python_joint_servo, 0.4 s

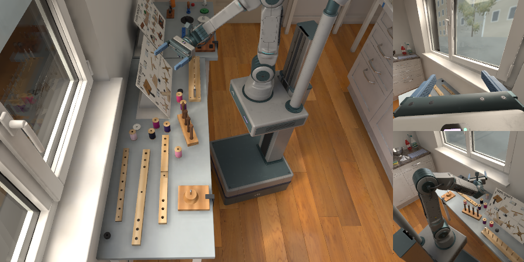R joints 24 -1 0 135 111 64 36, 529 -6 1235, 84 54 -7, 54 -83 11, 110. Torso joints 539. Base. Camera 679 1010 2065, -16 -59 -79, -96 26 0
arm.servo_j([0.420, -0.017, -0.002, 2.362, 1.945, 1.115, 0.621])
arm.gripper.move(0.110)
torso.move(0.539)
base.move(0.000, 0.000, 0.000)

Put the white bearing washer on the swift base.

arm.servo_j([0.422, -0.017, -0.004, 2.361, 1.941, 1.117, 0.624])
base.move(0.008, 0.000, 0.032)
